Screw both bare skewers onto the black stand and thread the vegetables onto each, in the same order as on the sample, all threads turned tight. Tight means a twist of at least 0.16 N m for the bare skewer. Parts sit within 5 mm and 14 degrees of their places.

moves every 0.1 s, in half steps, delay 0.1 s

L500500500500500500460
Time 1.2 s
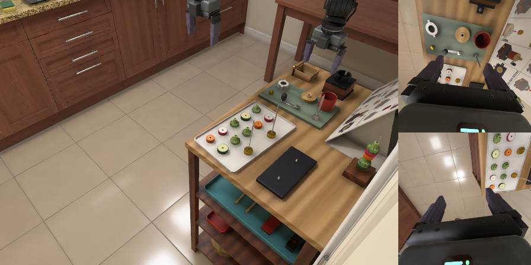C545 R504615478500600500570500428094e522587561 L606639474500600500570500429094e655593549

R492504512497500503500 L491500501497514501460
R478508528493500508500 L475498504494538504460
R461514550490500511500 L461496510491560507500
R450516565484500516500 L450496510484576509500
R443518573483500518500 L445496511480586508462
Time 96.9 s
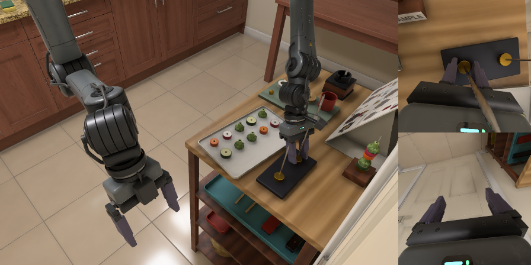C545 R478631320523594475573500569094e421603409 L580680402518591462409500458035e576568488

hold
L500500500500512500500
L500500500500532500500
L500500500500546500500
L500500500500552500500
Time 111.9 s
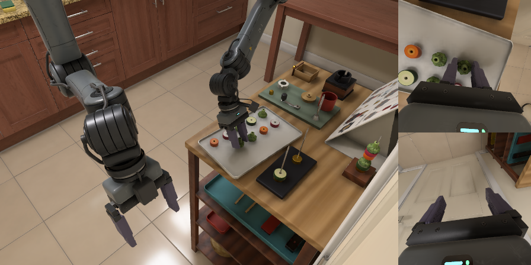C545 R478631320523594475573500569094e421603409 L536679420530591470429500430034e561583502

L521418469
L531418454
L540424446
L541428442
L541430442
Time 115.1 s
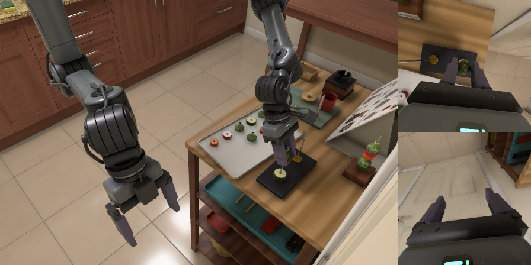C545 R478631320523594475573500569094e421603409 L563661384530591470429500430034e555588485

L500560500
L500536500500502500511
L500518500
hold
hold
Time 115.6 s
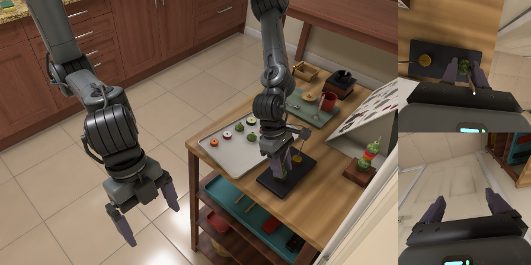C545 R478631320523594475573500569094e421603409 L563673384530591470428501430034e555588482

hold
hold
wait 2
L484492516
L467484533
L451480551
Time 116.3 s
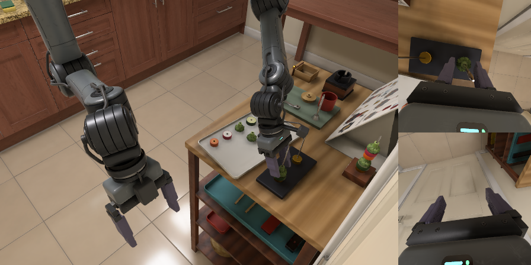C545 R478631320523594475573500569094e421603409 L560672386529591470428500431045e555588484

L439478559500498500496
L430488561
L427498559500500500500
L425504559e505496535
L425506559
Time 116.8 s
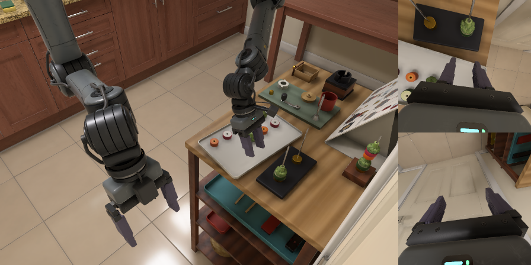C545 R478631320523594476573500569094e421603409 L542668402530591470428500430041e556587497

L423506558
L423506556
L426508555
L431506552
L450504540
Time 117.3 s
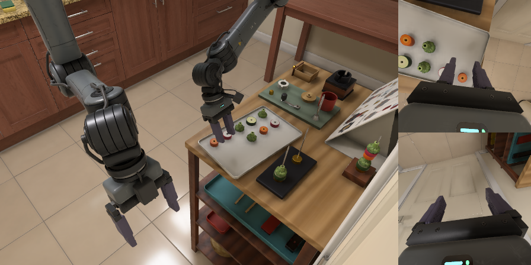C545 R478631320523594475573500569094e421603409 L521670418530591470429500430041e560585498

L468504525
L483502511
hold
hold
hold
hold
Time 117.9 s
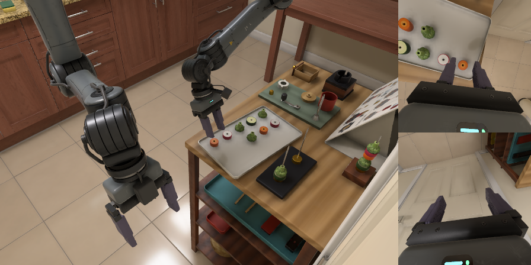C545 R478631320523594475573500569094e421603409 L515670423530591470429500430041e561584493

L499516502
L499532502
L497544501e484514499
L500548500e479516499
L500540500
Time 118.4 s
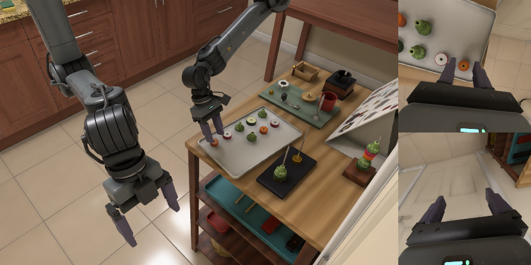C545 R478631320523594475573500569094e421603409 L514678424530591470428500430041e559586493

L500526500
L500512500
hold
hold
L500500500499500502482
hold
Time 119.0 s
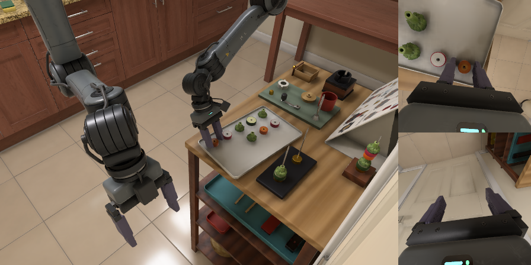C545 R478631320523594475573500569094e421603409 L514683424530591470428500430041e556587492

hold
hold
hold
hold
hold
hold
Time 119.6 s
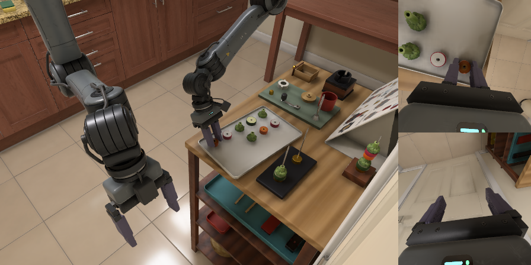C545 R478631320523594475573500569094e421603409 L514683424529591470428500430028e556587492

L500474500
L505446498
L523428483
L539424467
L552430454
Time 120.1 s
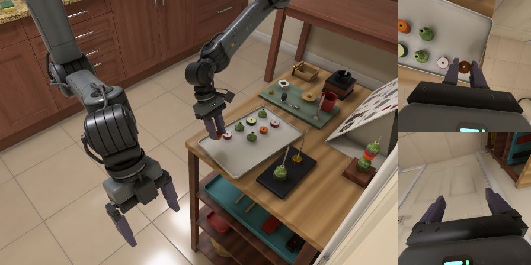C545 R478631320523594475573500569094e421603409 L518670421529591470428499430028e560584495

L563440448
L566444443
L568442443
L568440443
L571442442
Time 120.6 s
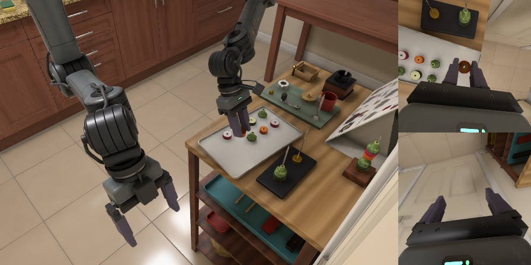C545 R478631320523594476573500569094e421603409 L533655408528591470428500430028e552589506

L575448443e438536472
L575454441e448528454
L576468440e470518441
L574480439e494506437
L559490453e509500450
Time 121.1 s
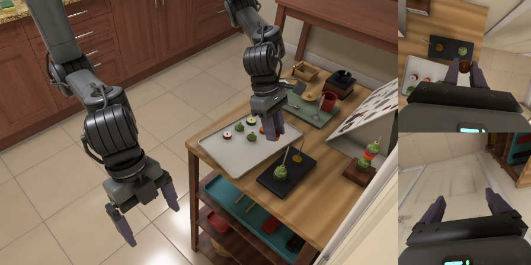C545 R478631320523594475573500569094e421603409 L553643392528591470428499430028e536598496

L538496469e513496469
L517500487e508498488
Le504498499
hold
hold
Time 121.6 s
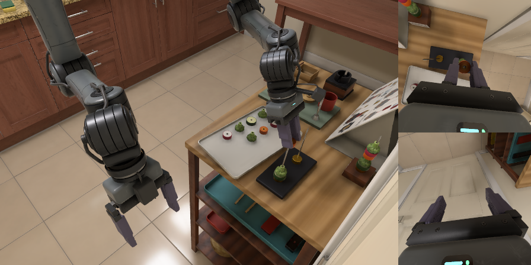C545 R478631320523594475573500569094e421603409 L562641385529591470429500430028e537597488

hold
hold
L498504499
L500508500
L501510498501500498500
L501510498
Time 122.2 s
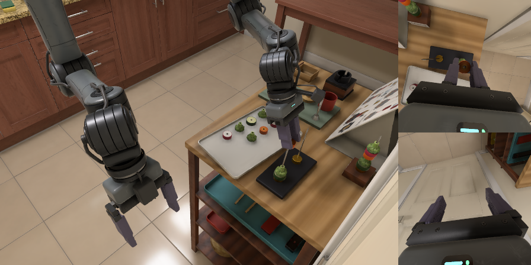C545 R478631320523594475573500569094e421603409 L562642385529591470429500430028e538597489

L500508500
L499508502
hold
hold
hold
L498524499
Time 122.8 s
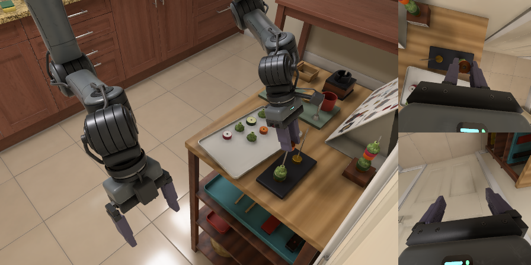C545 R478631320523594475573500569094e421603409 L562644384530591470429500430028e540596489

L498550499
L500572500e524490504
L500582500e519492500
L500566500e514494496
L502542501498500499511
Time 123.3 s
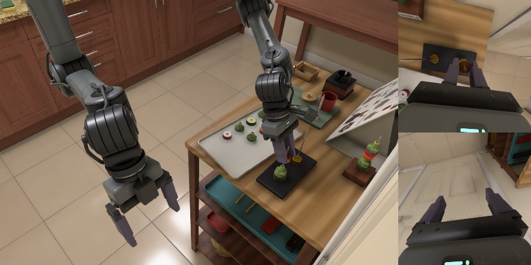C545 R478631320523594475573500569094e421603409 L562659384530591470429500430028e545594489

L500520500
hold
hold
hold
hold
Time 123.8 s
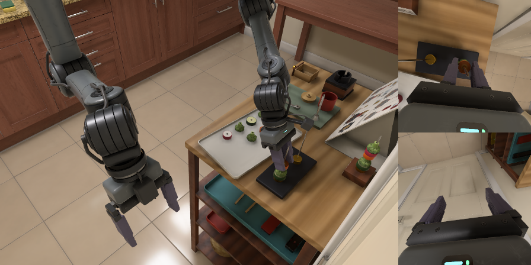C545 R478631320523594475573500569094e421603409 L562665384530590470429500430039e546594488

hold
hold
L484494516
L467486533
L454482552
L444482563500500500505
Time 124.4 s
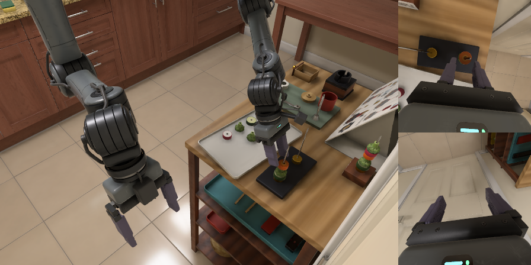C545 R478631320523594476573500569094e421603409 L557663389530590470429500430039e546594492

L444496571
L444510576
L447518575e518478553
L449524575e521476543
L448524577
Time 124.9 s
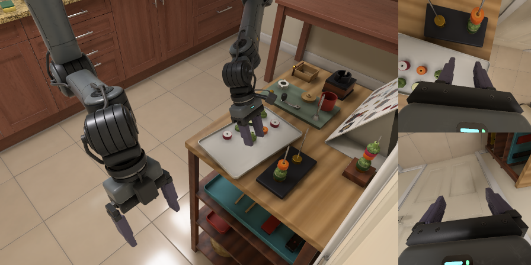C545 R478631320523594476573500569094e421603409 L542664410530590470429500430044e549590509

L450522576
L451522574
L453522568
L465516551
L478510533
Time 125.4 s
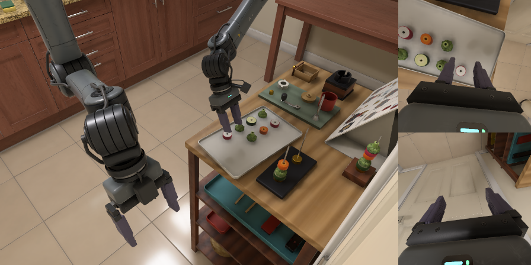C545 R478631320523594475573500569094e421603409 L528670430530590470428500430044e558583514

L489504513
L497502503
hold
hold
hold
L500514500
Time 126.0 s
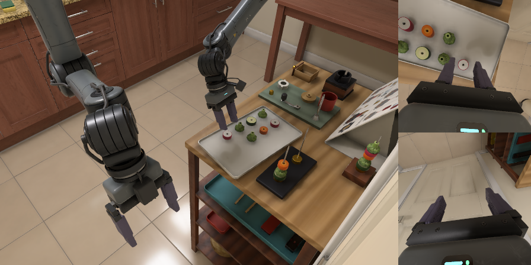C545 R478631320523594475573500569094e421603409 L526671433530590470428500430044e558582513

L500530500
L500544500
L501548498
L500540500
L500526500
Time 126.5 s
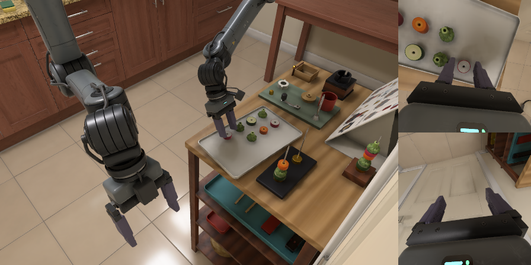C545 R478631320523594475573500569094e421603409 L526681432530590470428500430044e555585512

L500512500
hold
hold
L502500501502500501482
hold
hold
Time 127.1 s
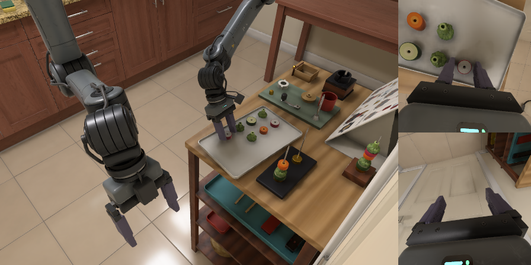C545 R478631320523594475573500569094e421603409 L527683432530591470429500430044e554586511

hold
hold
hold
hold
hold
L500500500500500500494
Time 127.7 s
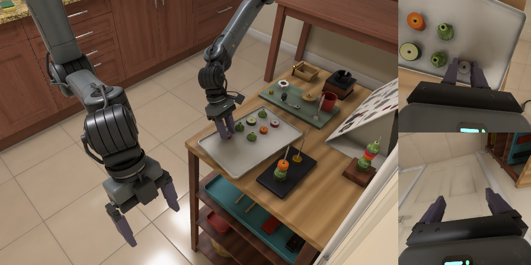C545 R478631320523594475573500569094e421603409 L527683433529591470428500430031e554586511

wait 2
L501474498
L502446494e514486513
L515430480e516484514
L528424461e514486513
L541428442e500496513
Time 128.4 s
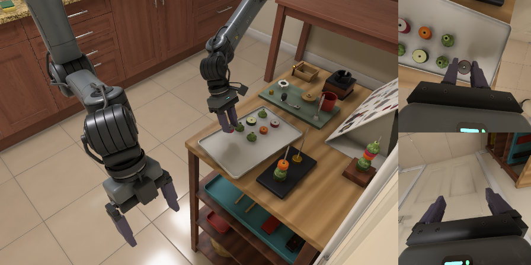C545 R478631320523594476573500569094e421603409 L528673431529591470428500430031e557584514

L546438435e479512512
L547442432e460526505
L549444432e446536496
L551442431498500499500e436544482
L553444432e434546464
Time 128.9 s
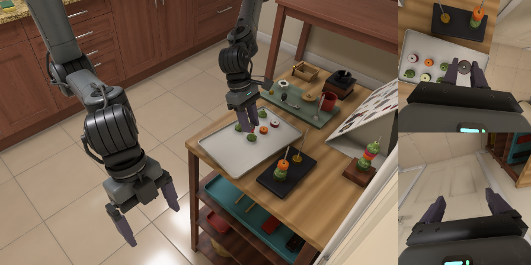C545 R478631320523594475573500569094e421603409 L540655413529591470428500430031e549588515

L556448430e439542443
L557454427e452532426
L558468425e474520417
L555480426e497506418
L543490443
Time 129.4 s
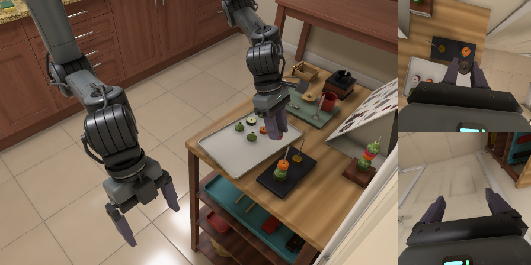C545 R478631320523594475573500569094e421603409 L557642391529591470428500430031e534599499

L528498463
L512502483
hold
hold
hold
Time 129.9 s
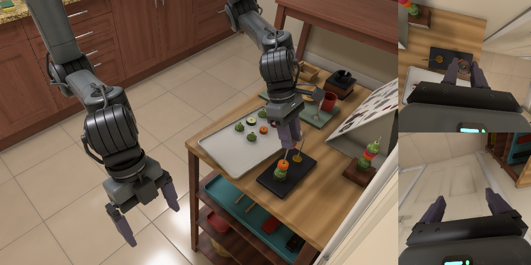C545 R478631320523594475573500569094e421603409 L562642384530590469428500430031e536598489

hold
L500502500
L502506501
L502508501
L500508500
L498508499
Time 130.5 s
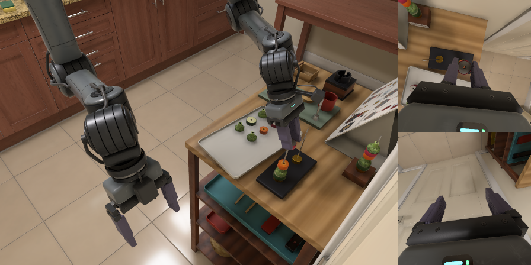C545 R478631320523594475573500569094e421603409 L563643384530591470428500430031e536598489

L500508500
L500508500
hold
hold
hold
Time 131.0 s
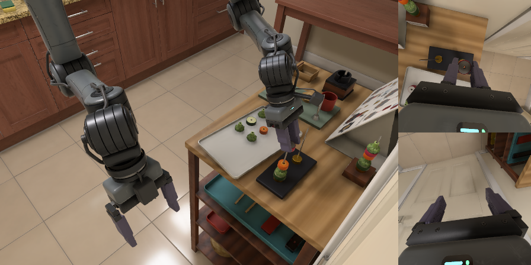C545 R478631320523594475573500569094e421603409 L562645384530590469428500430031e537598490

L500518500
L500540500
L500558500
L500566500
L500556500
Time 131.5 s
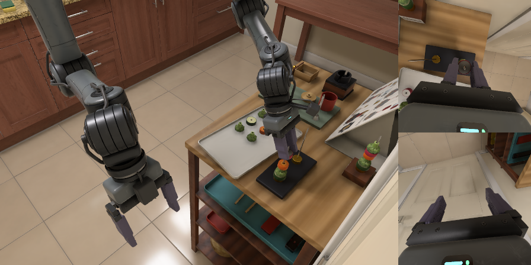C545 R478631320523594475573500569094e421603409 L562655384530591470428500430031e541596490

L500534500500500500511
L499516502
hold
L500500500
hold
